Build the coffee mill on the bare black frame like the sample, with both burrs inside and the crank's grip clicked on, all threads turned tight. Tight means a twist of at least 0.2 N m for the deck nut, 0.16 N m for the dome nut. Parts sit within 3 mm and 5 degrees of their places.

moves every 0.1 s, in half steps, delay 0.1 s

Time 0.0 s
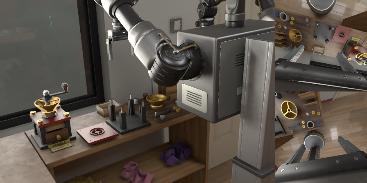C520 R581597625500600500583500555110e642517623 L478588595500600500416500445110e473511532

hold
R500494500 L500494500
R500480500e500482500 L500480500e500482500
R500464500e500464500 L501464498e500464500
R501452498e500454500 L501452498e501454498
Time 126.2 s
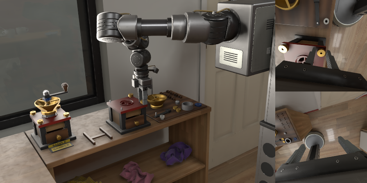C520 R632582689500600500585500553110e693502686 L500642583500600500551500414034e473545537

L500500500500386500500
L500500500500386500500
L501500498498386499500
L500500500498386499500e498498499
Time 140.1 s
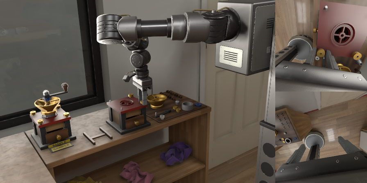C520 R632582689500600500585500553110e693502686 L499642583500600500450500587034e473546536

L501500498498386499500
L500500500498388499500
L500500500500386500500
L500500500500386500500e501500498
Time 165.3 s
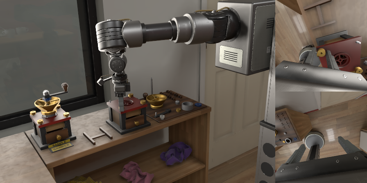C520 R632582689500600500585500553110e693502686 L475642568500600500485500599034e476548512

L499500502500388500500
L500500500498386499500
L500498500500386500500
L500500500500386500500e499498497
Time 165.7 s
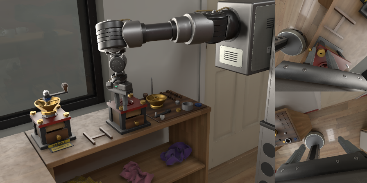C520 R632582689500600500585500553110e693502686 L475642568500600500417500555034e476548513

L500500500500386500500
L502500501500388500500
L503500499500386500500
L500500500500394500500e499498497
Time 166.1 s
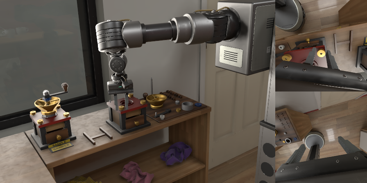C520 R632582689500600500585500553110e693502686 L475642568500600500403500475034e476549513

L500500500500434500500
L500498500500474500500
hold
L500500500500500500466
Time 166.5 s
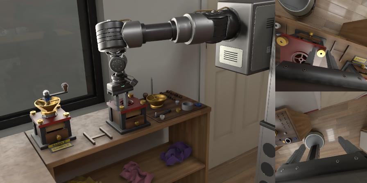C520 R632582689500600500585500553110e693502686 L475642568500600499421499439034e476549513

hold
hold
hold
hold
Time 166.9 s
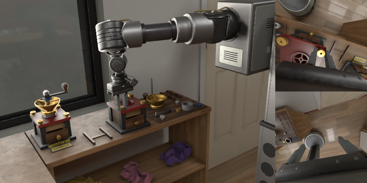C520 R632582689500600500585500553110e693502686 L475642568500600499421499439024e476549513

hold
L500500500500546500500
L500500500500594500500
L500500500500612500500
L500500500500614500500e501496498
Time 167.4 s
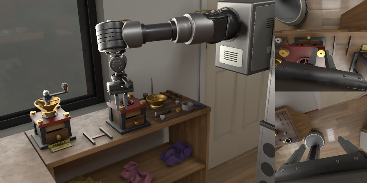C520 R632582689500600500585500553110e693502686 L475642568500600500402499478024e476549513

L502500501500612500500
L502500501500612500500
L502500501500614500500
L502500501500614500500e500494500
